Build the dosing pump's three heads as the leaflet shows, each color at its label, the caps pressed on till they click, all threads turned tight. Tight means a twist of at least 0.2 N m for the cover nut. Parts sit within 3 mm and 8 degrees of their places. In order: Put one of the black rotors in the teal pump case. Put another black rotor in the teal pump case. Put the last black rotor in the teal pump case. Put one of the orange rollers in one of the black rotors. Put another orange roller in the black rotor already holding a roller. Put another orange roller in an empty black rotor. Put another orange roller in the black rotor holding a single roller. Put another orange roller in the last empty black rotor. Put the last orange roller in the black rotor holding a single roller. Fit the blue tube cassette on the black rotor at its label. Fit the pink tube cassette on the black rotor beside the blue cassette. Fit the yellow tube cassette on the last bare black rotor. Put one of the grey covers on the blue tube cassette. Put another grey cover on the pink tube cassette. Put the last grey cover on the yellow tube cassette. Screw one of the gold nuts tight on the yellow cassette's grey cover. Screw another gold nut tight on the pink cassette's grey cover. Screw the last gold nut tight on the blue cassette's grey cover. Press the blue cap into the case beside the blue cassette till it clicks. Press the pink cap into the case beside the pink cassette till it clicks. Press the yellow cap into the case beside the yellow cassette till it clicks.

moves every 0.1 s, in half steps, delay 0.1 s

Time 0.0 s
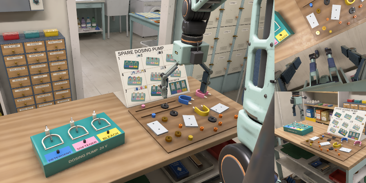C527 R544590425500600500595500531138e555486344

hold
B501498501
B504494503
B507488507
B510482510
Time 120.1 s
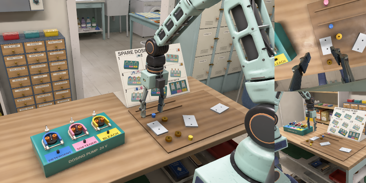C527 R525632459500600500586500551076e559501408

R518548504500502500500
R506526502
hold
R500500500
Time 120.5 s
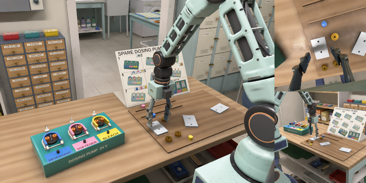C527 R528641460500600500587500550076e558503412

hold
R500504500
R499518502
R499534504500502500500
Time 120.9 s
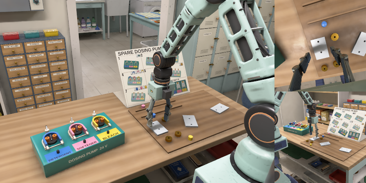C527 R528642460500600500587500550076e558504413

R499538504
R499528502
R500514500
R500504500
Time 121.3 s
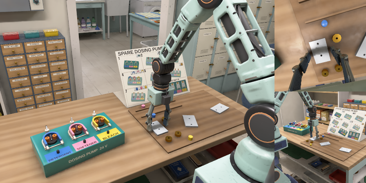C527 R528649461500600500587500549076e556508416

hold
R500500500500500500471
hold
hold
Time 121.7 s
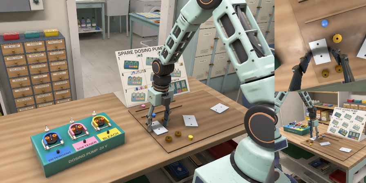C527 R528649461500600500587500549069e556508416

hold
hold
hold
hold
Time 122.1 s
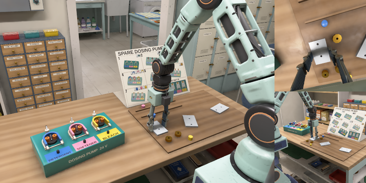C527 R528649461500600500587500549057e556508416

hold
R500472500
R496440499
R483410494500498500500
R462396487
